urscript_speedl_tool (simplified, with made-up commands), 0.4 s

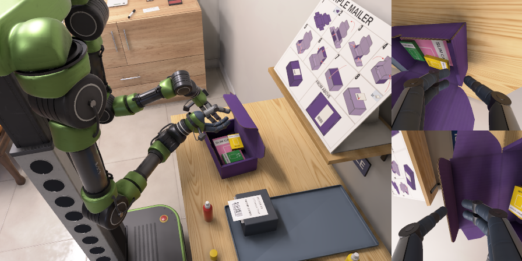R 56 731 842, 96 8 26, -8 100 0, 27, tips 0 -26 145, 12 18 146, -12 18 146. L 22 845 976, 57 79 -23, -3 31 95, 26, tips 0 22 146, 12 -21 147, -12 -21 147. Base. Camera 945, -5 68 73, 100 8 0

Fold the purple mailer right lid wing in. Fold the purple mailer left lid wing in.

right: speedl(in_tool([0.155, 0.027, 0.010, -0.92, 0.07, 0.56]), a=5)
right: rq_move(200)
right: set_thumb([0.000, -0.005, 0.007])
right: set_index([0.000, 0.023, 0.007])
right: set_middle([0.000, 0.020, 0.007])
left: speedl(in_tool([-0.056, 0.041, -0.034, 0.30, 0.01, 0.50]), a=5)
left: rq_move(201)
left: set_thumb([0.000, 0.000, 0.000])
left: set_index([0.000, 0.000, 0.000])
left: set_middle([0.000, 0.000, 0.000])
set_base([0.000, 0.000, 0.000])
